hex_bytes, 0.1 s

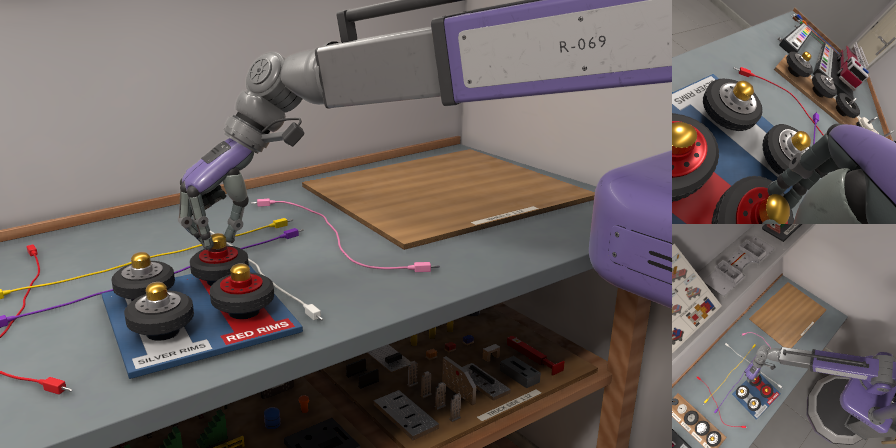R -181 364 877, 0 100 0, -89 0 -45, 18, tips 15 30 122, 23 63 123, 6 62 123, -8 29 65, -18 31 58. Base. Camera 447, -1 37 93, 100 3 0

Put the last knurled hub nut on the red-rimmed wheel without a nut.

800800800800800800F858018327EA7F77E77F3800800800800800800800800800800800800
